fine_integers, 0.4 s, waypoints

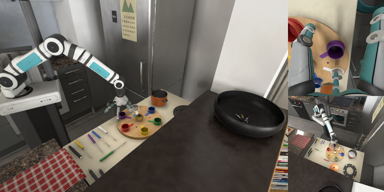R 292 581 69, -1 0 -100, -77 63 1, 158, tips 0 -91 147, 112 -36 130, 53 73 147, -52 73 147, -109 -36 133. Base. Camera 1165 297 809, -73 40 -55, 47 88 0
29156,58134,6903,13398,-28305,-52,15810,0,-9066,14666,11223,-3621,12963,5273,7275,14687,-5244,7274,14667,-10908,-3556,13263,0,0,0

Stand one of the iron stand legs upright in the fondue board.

30283,57338,8134,11684,-29119,-146,14328,0,-7683,14701,11320,-3638,12870,4642,6420,14705,-4622,6432,14677,-11274,-3643,12892,-2,13,-1
